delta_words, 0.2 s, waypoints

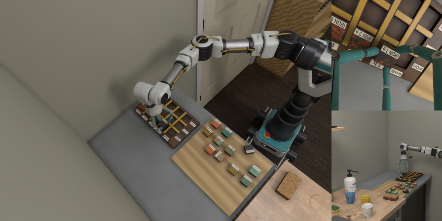R -134 1078 538, 15 99 -1, 67 -11 -73, 39, tips 0 -24 198, 24 13 199, -24 13 199. Base. Camera 1145, -10 87 49, 99 11 0

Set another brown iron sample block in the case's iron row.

R left 6 down 17 tipaway 0 close 15t500504499i484496496m515497496 B500500500
